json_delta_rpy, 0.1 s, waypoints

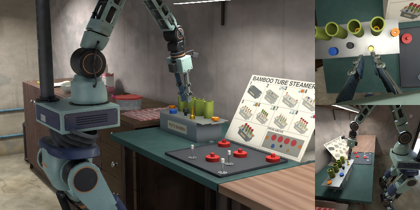R 512 70 969, 24 4 -97, 14 -99 -1, 23. Base. Camera -650 -1540 1283, 53 83 -17, 84 -54 -1

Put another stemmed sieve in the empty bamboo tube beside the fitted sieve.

{"arm": {"position": {"x": -38.3, "y": -64.6, "z": -17.1}, "rotation": {"roll": -0.3, "pitch": 0.0, "yaw": 0.4}}, "base": {"forward": 0.2, "left": -0.4, "turn_left": 0.0}}
